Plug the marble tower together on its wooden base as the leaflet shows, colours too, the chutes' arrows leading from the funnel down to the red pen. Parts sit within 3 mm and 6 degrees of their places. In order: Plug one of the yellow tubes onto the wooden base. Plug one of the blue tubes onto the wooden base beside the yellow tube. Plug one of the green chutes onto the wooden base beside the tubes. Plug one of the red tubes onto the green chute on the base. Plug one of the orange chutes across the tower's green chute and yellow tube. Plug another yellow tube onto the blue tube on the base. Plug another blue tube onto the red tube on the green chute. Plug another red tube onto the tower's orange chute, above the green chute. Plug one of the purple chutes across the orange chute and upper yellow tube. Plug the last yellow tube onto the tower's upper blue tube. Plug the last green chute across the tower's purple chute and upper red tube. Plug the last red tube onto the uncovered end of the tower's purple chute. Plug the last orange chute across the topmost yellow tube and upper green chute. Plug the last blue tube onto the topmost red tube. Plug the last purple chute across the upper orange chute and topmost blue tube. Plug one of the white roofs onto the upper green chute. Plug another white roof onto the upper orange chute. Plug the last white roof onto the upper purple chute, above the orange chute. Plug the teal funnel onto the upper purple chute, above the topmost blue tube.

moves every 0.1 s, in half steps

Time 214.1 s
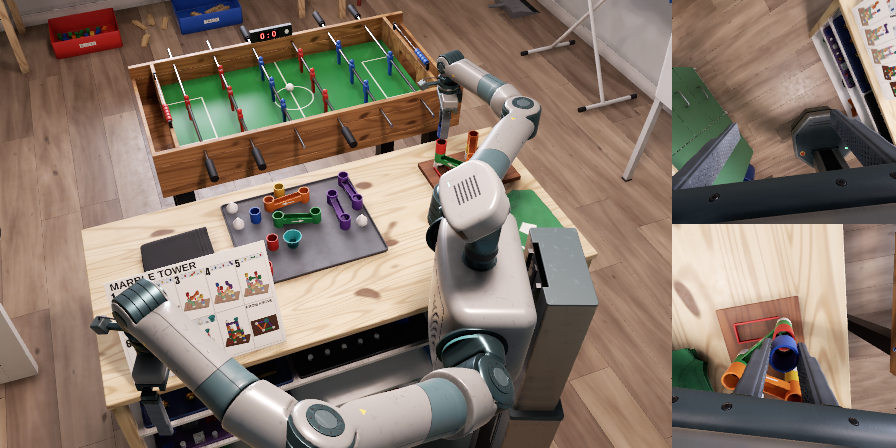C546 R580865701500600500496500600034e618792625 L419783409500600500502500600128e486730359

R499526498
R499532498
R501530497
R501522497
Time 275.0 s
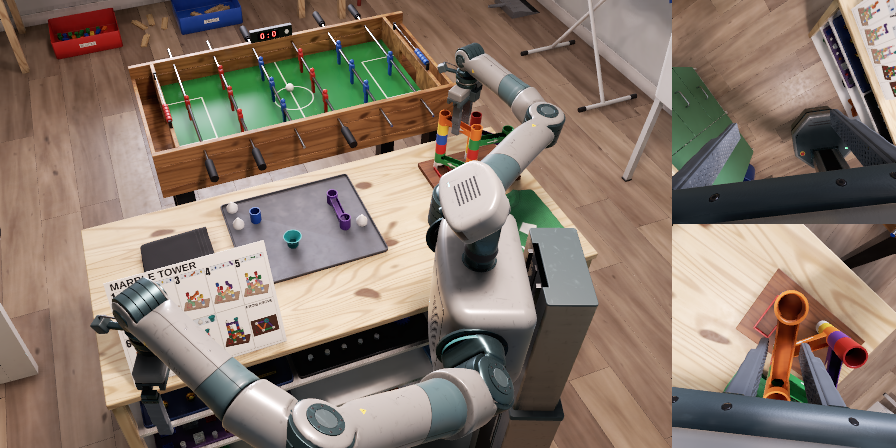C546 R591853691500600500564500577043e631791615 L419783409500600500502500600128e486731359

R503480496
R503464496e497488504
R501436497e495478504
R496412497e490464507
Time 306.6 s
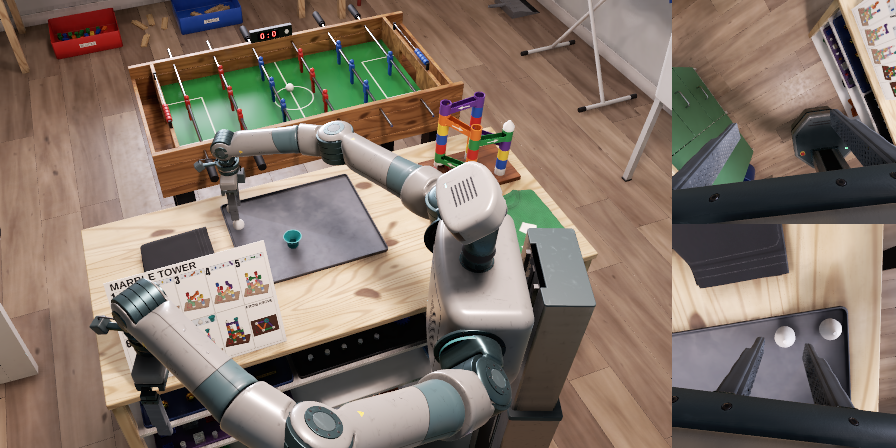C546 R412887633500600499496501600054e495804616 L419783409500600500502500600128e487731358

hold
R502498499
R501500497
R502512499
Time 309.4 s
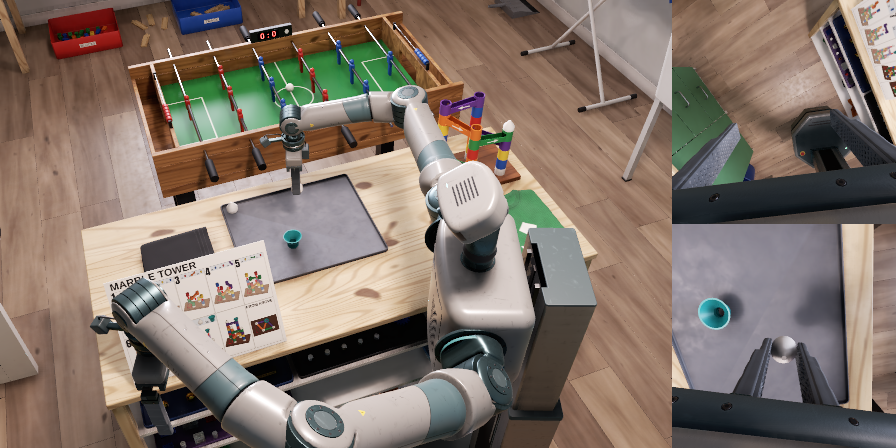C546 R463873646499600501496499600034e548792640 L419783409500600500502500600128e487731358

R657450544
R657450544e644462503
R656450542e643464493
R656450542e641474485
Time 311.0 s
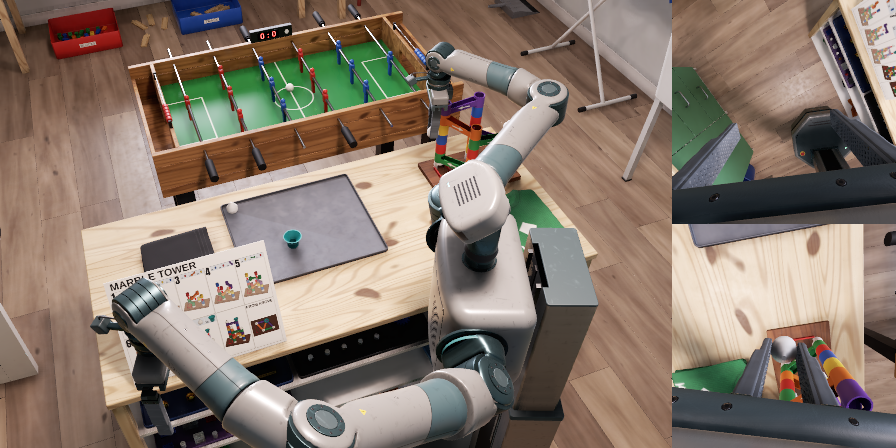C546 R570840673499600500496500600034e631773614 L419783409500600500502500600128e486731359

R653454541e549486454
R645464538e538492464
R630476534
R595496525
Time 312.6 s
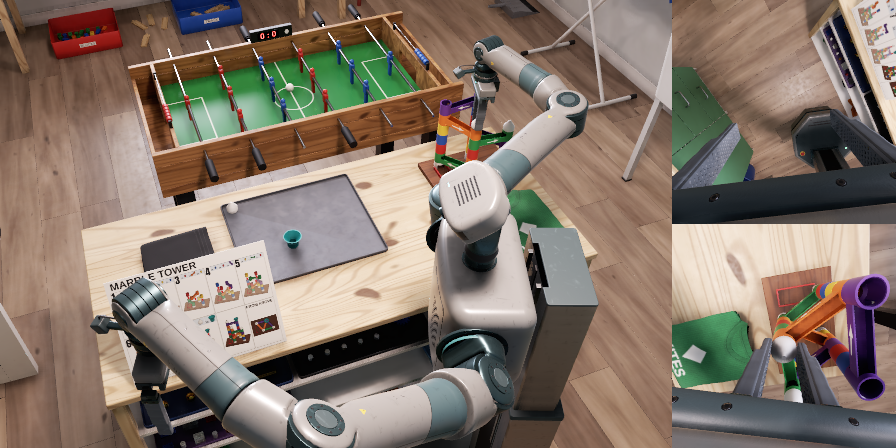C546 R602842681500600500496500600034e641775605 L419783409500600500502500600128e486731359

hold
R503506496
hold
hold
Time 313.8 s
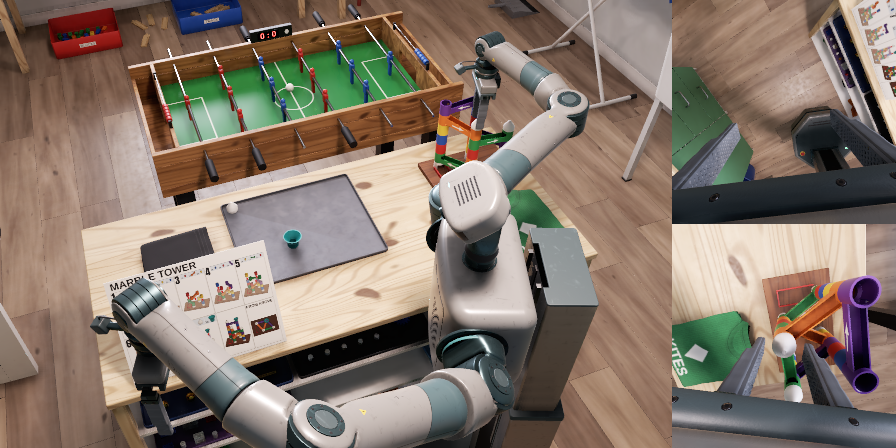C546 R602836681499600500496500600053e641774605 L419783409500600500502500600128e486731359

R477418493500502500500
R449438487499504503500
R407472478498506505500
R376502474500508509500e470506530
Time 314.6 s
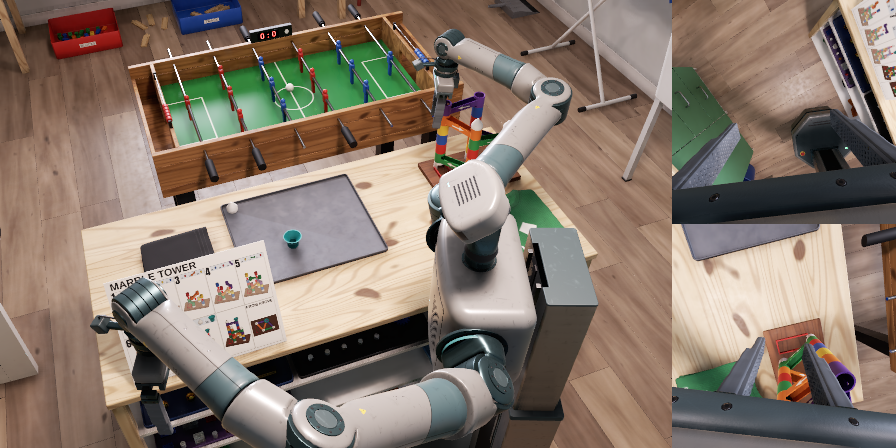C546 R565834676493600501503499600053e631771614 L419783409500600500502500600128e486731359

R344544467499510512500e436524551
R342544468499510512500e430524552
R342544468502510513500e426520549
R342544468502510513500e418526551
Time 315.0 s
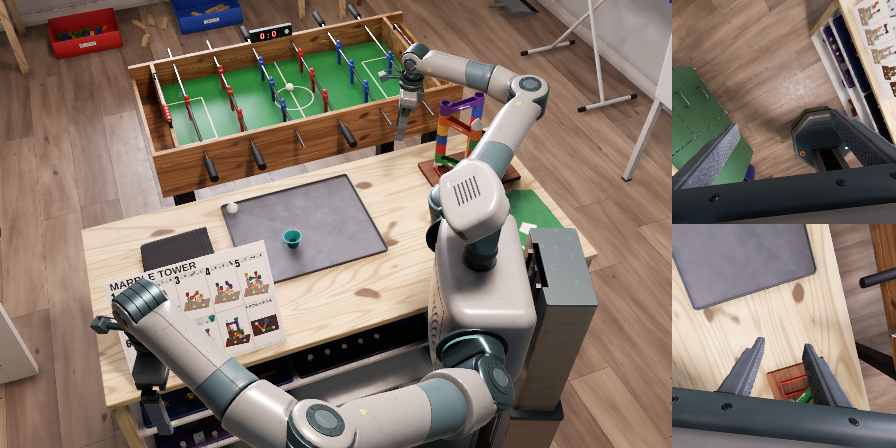C546 R537842671487599501510500600053e620775623 L419783409500600500502500600128e486731359

R345544469501510511500e413526549
R344544467501508511500
R345544469501508511500
R345544469502510513500
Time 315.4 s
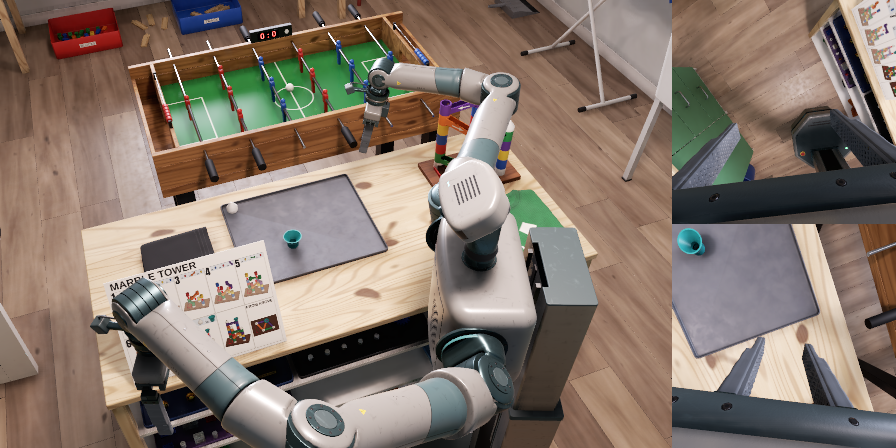C546 R510850667481598502515500599053e604778632 L419783409500600500502500600128e486730359

R343542470503510512500e389528536
R345544469503510512500
R343542470503510512500
R346544471503510510500
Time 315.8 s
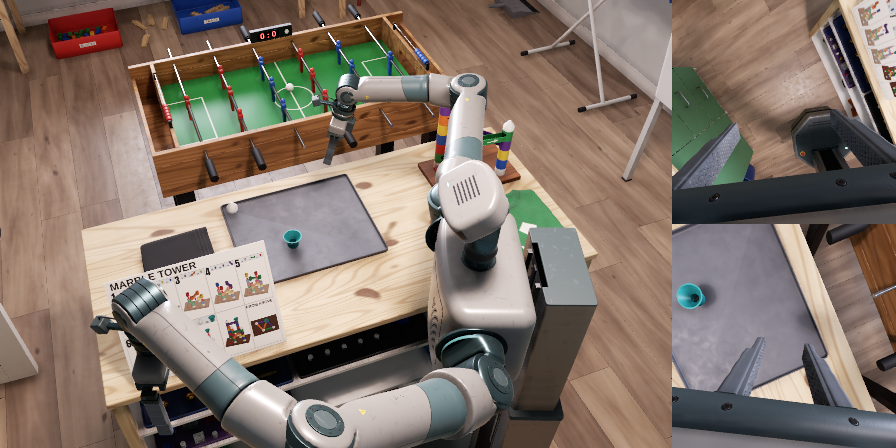C546 R482858663476597505521500598053e584783638 L419783409500600500502500600128e486730358

R345544469503510510500
R343544470503510512500
R343542470503510512500
R344542471503510512500
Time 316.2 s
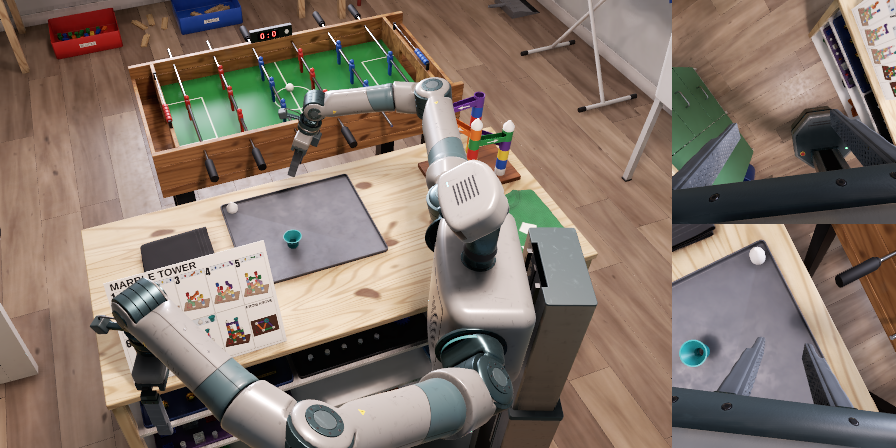C546 R455866659471595508527500596053e561787641 L419783409500600500502500600128e486730358

R346542471503510512500
R346544471505510511500
R344544471505510511500
R346546472505510511500e355540453
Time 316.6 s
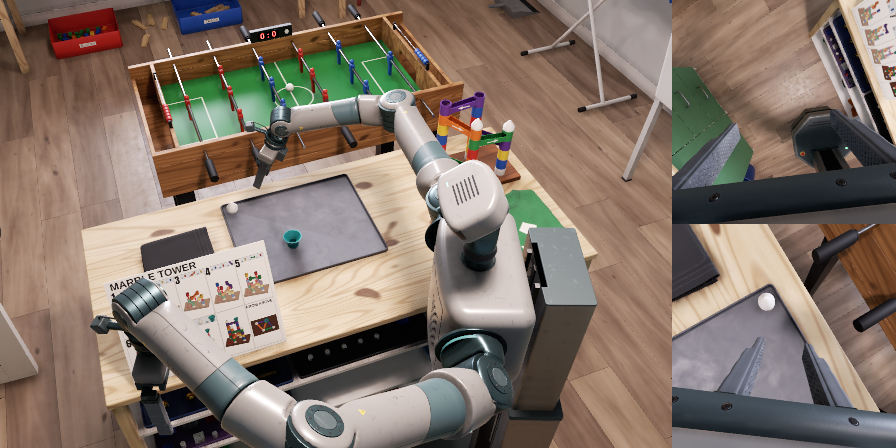C546 R427875655466593511532500595053e537794638 L419783409500600500502500600128e487730358

R356550474505508511500e360538446
R373552477504508509500
R413548485504506507500
R449540491
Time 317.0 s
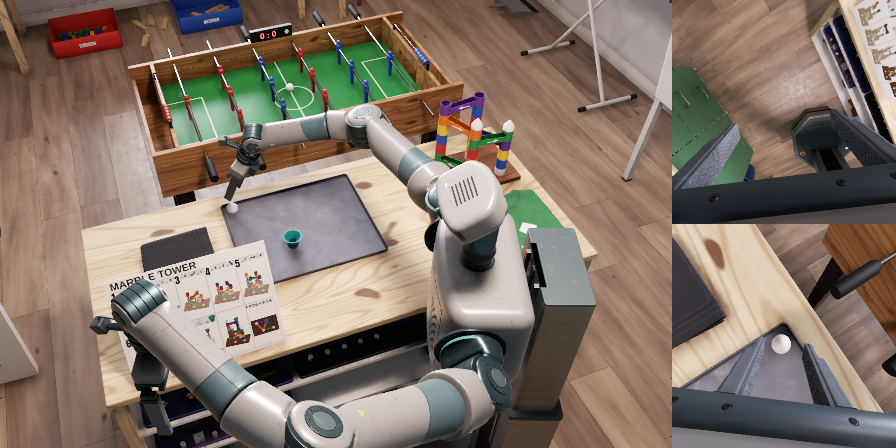C546 R406884651463592514536501593053e515801629 L419783409500600500502500600128e487730358

R481524498
hold
hold
hold
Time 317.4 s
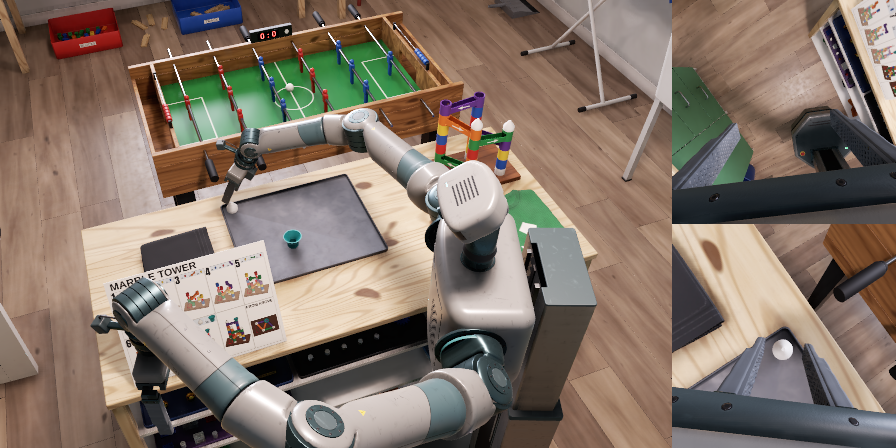C546 R405886652462591515537500593053e512803627 L419783409500600500502500600128e487730358

hold
R502512499
R502528499
R502550499
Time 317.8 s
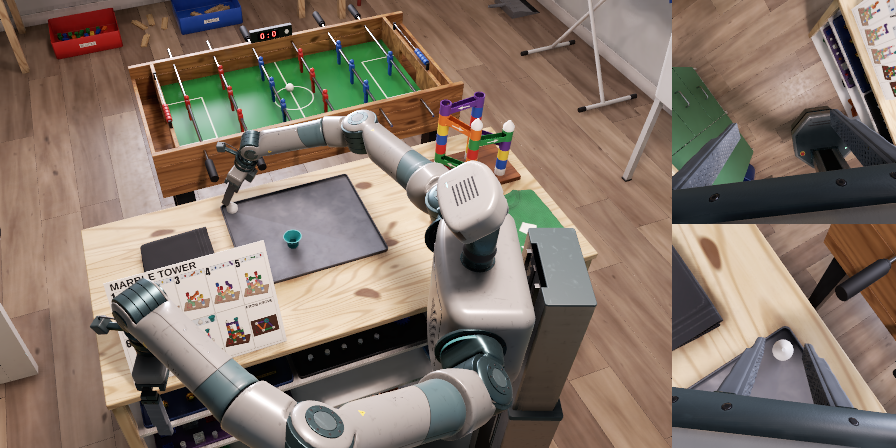C546 R405889652462591515536500593053e512804627 L419783409500600500502500600128e487730358

R502564499
R502564499
R503552496
R502530499
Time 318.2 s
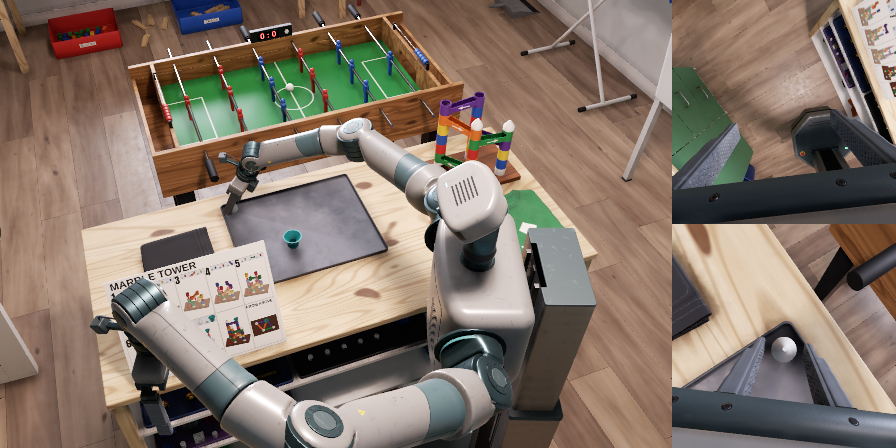C546 R405900652462591515537500593053e509809625 L419783409500600500502500600128e487730358

R504514498501500502460
R501502497501500502460
R504498498500500500460
R504496498500500500490
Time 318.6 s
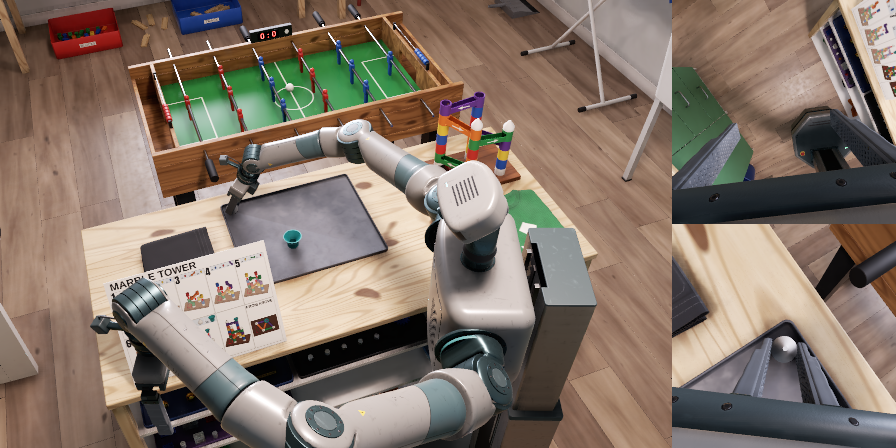C546 R405902652462591515537500593034e509810624 L419783409500600500502500600128e487730358

R502494499500500500490
R501480497500500500490
R505460497
R522430505
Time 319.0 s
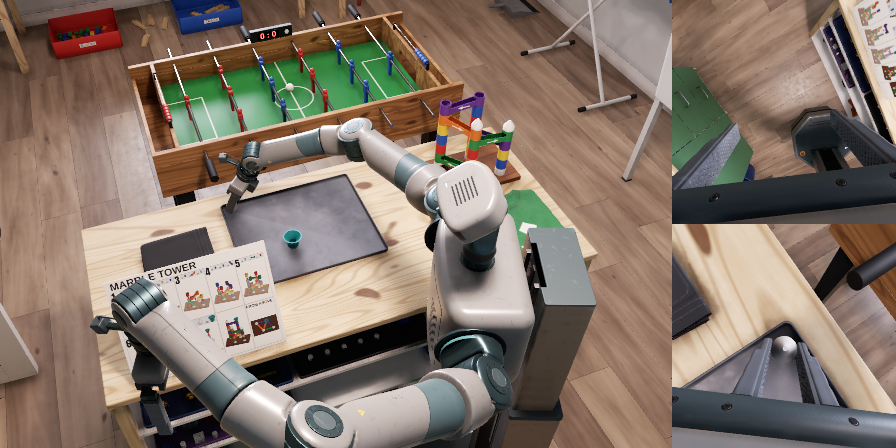C546 R405898652462591515537500593034e510809625 L419783409500600500502500600128e487730358

R546410513
R586404525
R619408533500500500500
R643420542
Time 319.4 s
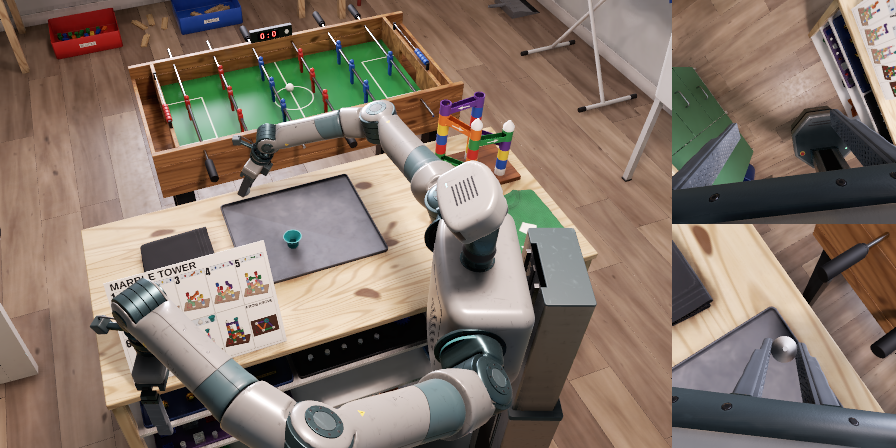C546 R419883656462591516537499593034e524800633 L419783409500600500502500600128e487730358

R652428546
R653434545
R655436545
R655436545
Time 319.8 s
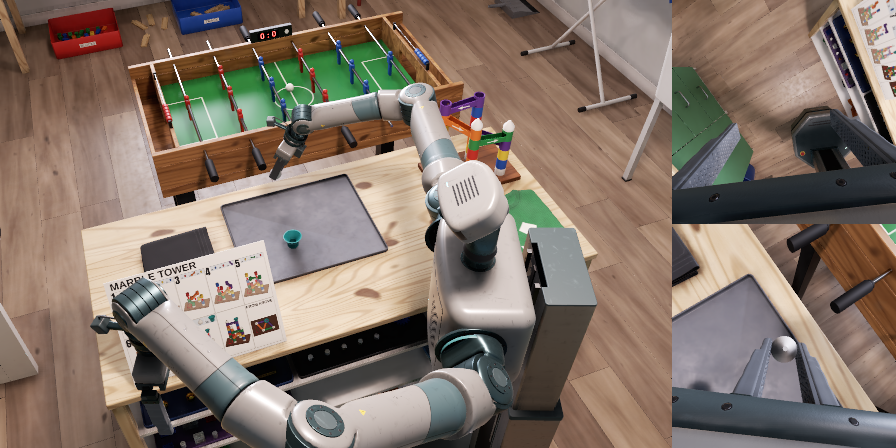C546 R446872663461591516537500593034e551791640 L419783409500600500502500600128e487730358

R656436546e645454510
R656436546e640460499
R656436546e640466490
R656436546e633466482
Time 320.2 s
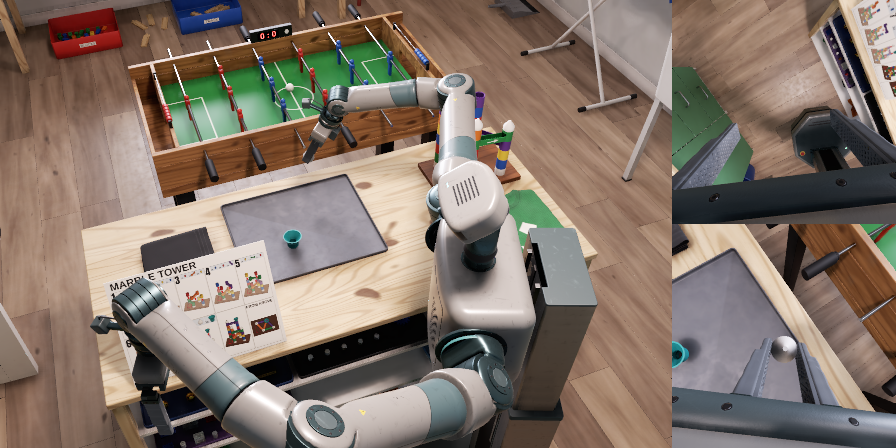C546 R472861671462591516537500593034e576784640 L419783409500600500502500600128e486731358

R656436546e630470475
R656438546e626472467
R655436545e618476463
R653438545e613484458
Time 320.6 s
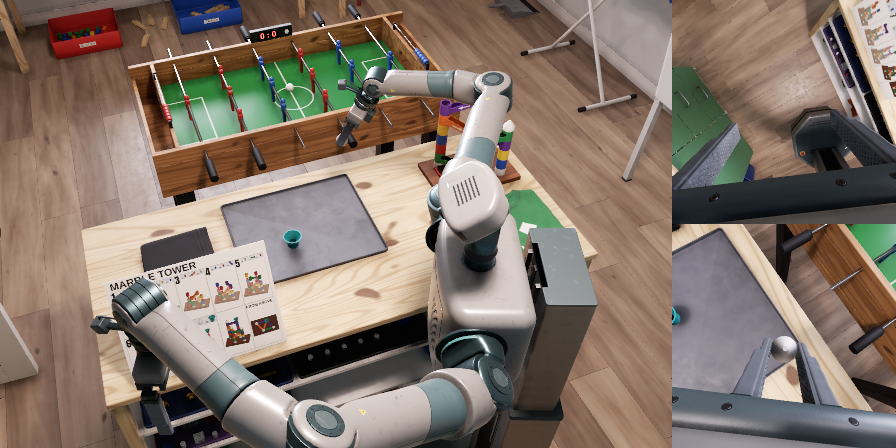C546 R499850678462591515537500593034e599778634 L419783409500600500502500600128e486731359

R654436547e603488456
R654436547e599488452
R654438547e588490453
R653438545e579492453
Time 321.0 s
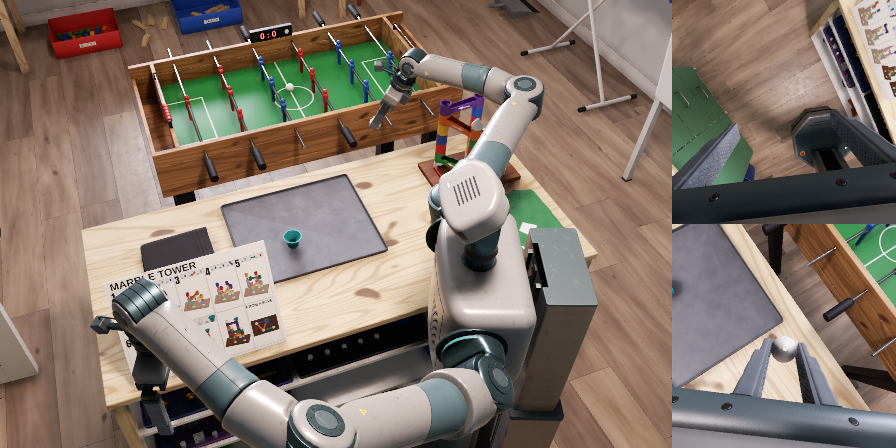C546 R526840686462591515537500593034e617776625 L419783409500600500502500600128e486731359

R653436545e569494455
R653436545e561492457
R653438545e552494461
R654440547e542488466
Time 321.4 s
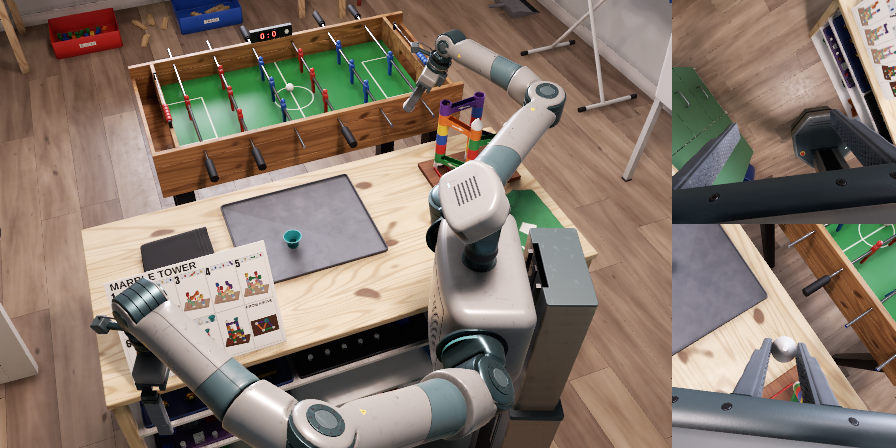C546 R552829693461591515537500593034e629775616 L419783409500600500502500600128e486731359

R653444545e534490470
R640458541e523492480
R621474534e514498489
R583500524e507508496
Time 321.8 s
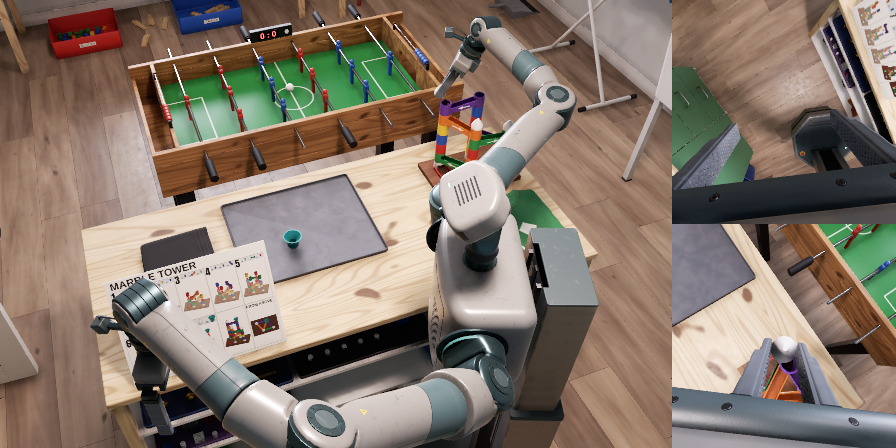C546 R575823699461591515536501593034e634774612 L419783409500600500502500600128e486731359

R549518514
R520520504
hold
hold
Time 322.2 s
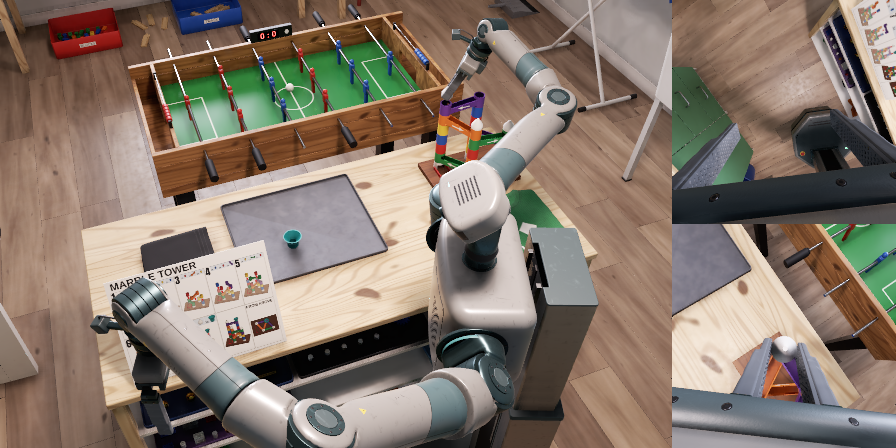C546 R579826701462591515537500593034e634776612 L419783409500600500502500600128e486731359

hold
R504512498
R503524501
R503532501
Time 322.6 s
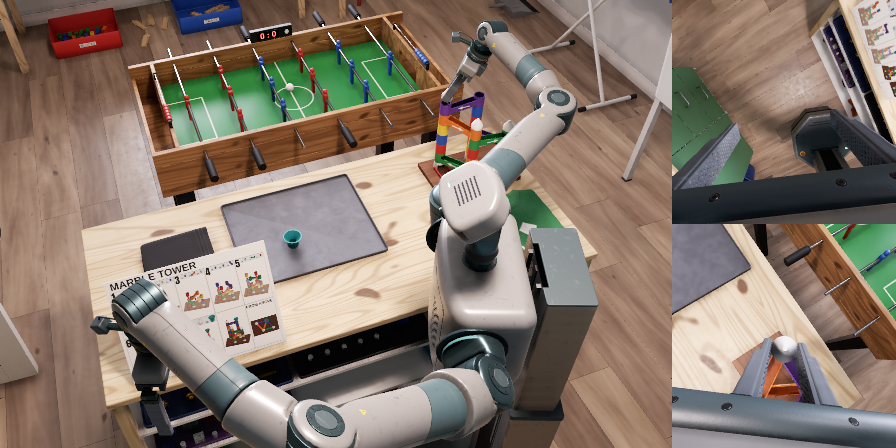C546 R579828701462591515537500593034e635777612 L419783409500600500502500600128e486731359

R502528499
R503524496
R503518496
hold
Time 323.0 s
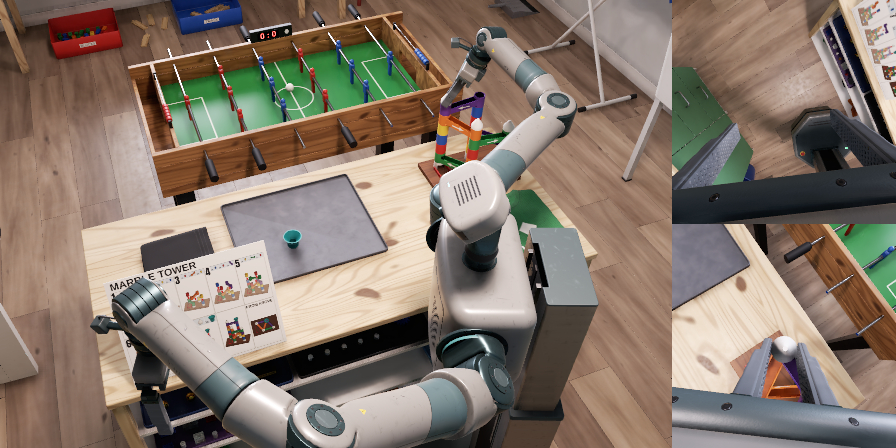C546 R579833701462591515537500593034e635780611 L419783409500600500502500600128e486731359

hold
hold
hold
R502500499500500500520
hold
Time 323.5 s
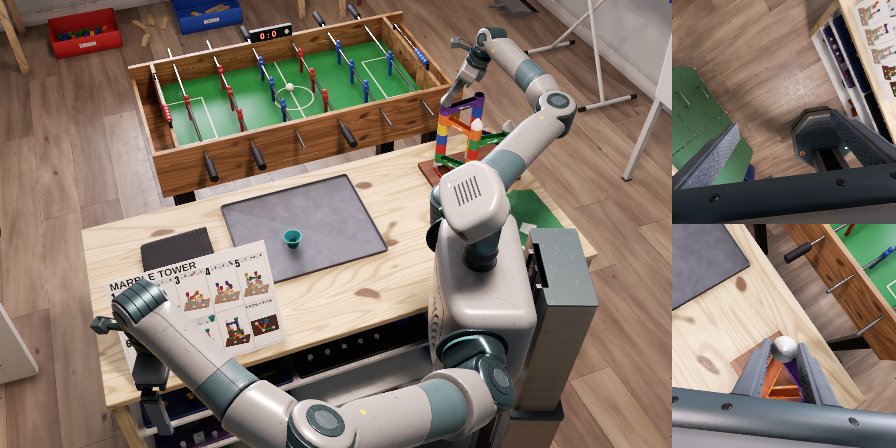C546 R579833701462591515537500593051e635780611 L419783409500600500502500600128e486731359

R502498499
R501492497
R503478496
R503462496
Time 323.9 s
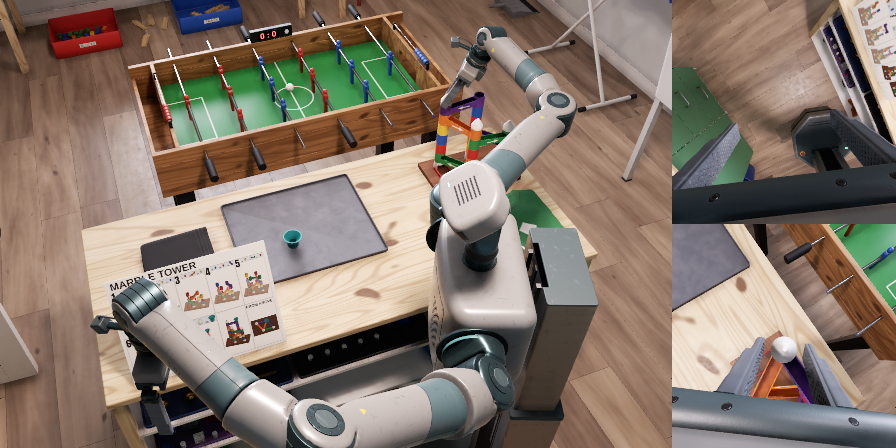C546 R579831701462591515537500593054e635779611 L419783409500600500502500600128e486731359

R503430496
R497406495
R482410482499500498500
R461436466498500496500
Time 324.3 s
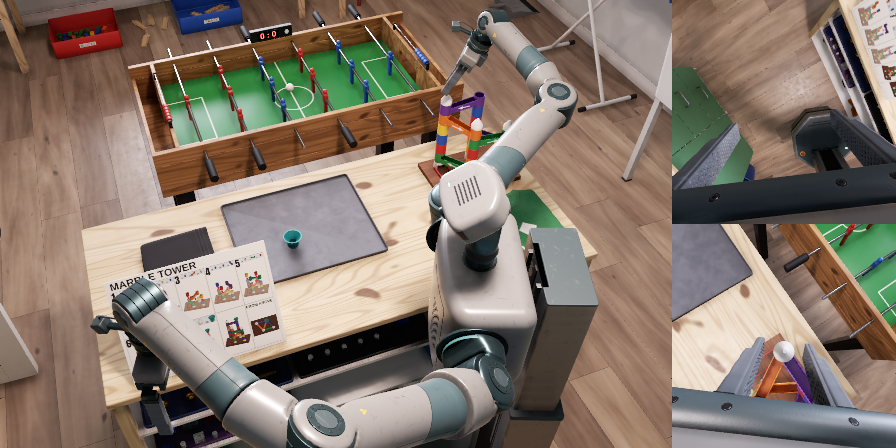C546 R578818699462591515537500593054e634772611 L419783409500600500502500600128e486731359

R430482443499500494500e502482495
R406520426498500492500
R388550412497500490500
R383562406495500489522
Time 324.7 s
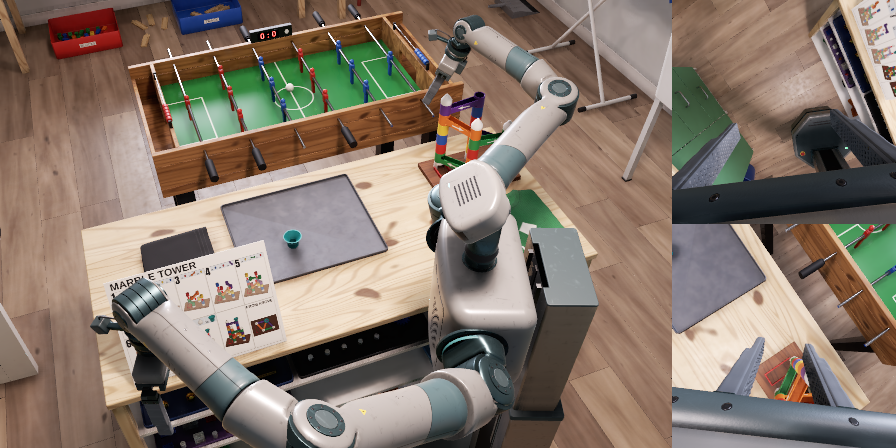C546 R561821688468594514537499593059e634769611 L419783409500600500502500600128e486731359

R381568402495498489500
R380570400495498489500e459492531
R381572402495500489500e448494539
R379572403495500489500e434498548
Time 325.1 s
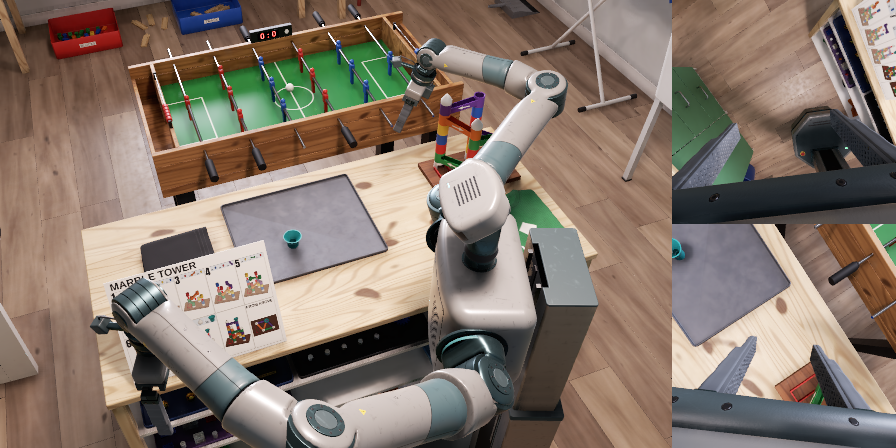C546 R539834672475596511537499593076e628766615 L419783409500600500502500600128e486731359

R379570403495500489500
R379570403496498491500
R381570402496500491500
R381570402496500491500e385524560
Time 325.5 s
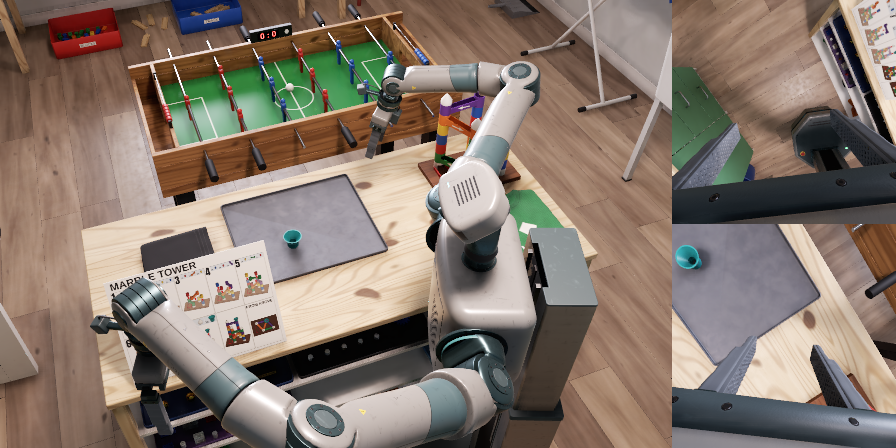C546 R518846656481598509537499593076e614766625 L419783409500600500502500600128e486731359

R381570402495500489500
R379570403495500489500
R380570405495500489500
R379570403495500489500
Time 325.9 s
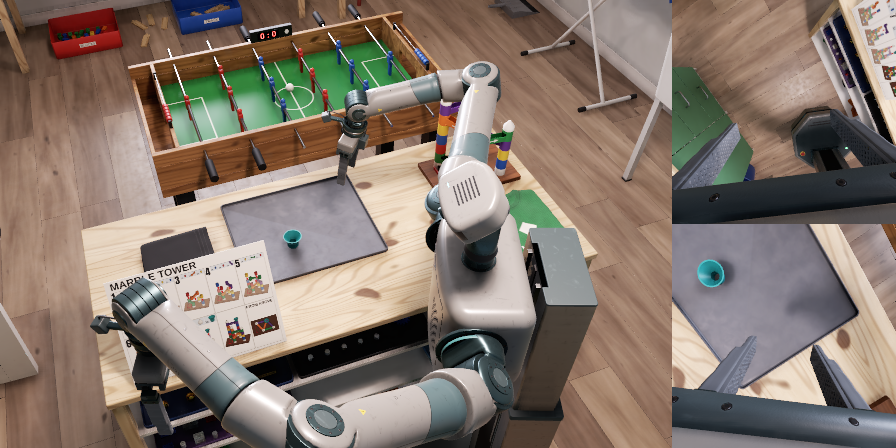C546 R496859641488599505537500593076e591772636 L419783409500600500502500600128e486731359

R381570402495498489500
R381570402496500491500
R382570404497500490500
R383572406497500490500
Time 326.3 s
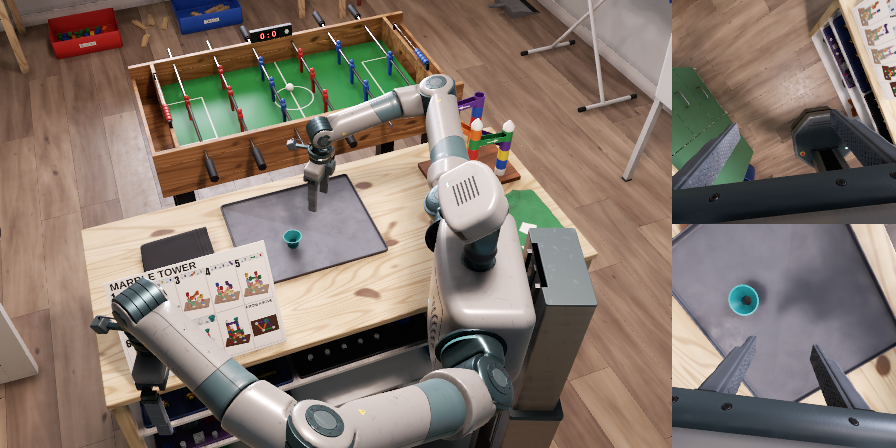C546 R475872625495600502537500593076e564785641 L419783409500600500502500600128e486731359

R388574412497500490500
R402576421496500493500
R432566442497500495500
R460552464e438534481
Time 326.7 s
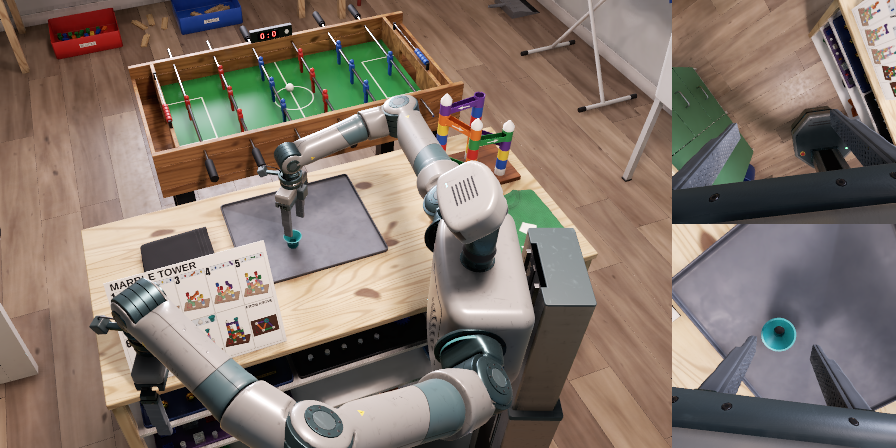C546 R458885613500600500537500593076e540799638 L419784409500600500502500600128e487730358

R484528486
R496512493
hold
R501498497
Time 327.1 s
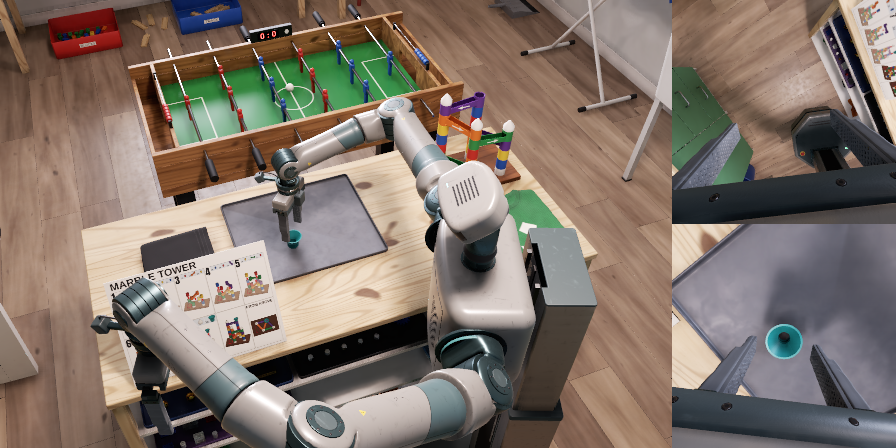C546 R457888612500600500537500593076e536801637 L419783409500600500502500600128e487730358

hold
hold
hold
R502508499
R502520499
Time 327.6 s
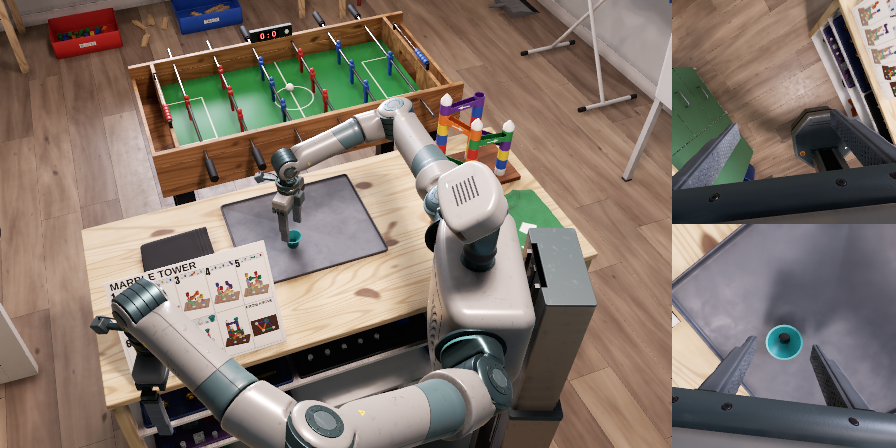C546 R457888612500600500537500593076e536801637 L419783409500600500502500600128e487731358

R502542499
R502554499
R502554499
R504542498
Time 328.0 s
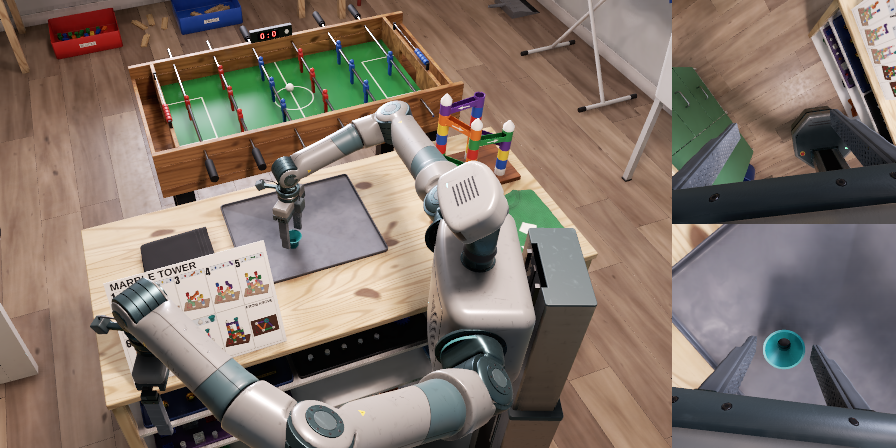C546 R457896612500600500537500593076e535804636 L419783409500600500502500600128e487731358

R502524499
R503510496500500500460
R501502497500500500460
R501498497500500500460
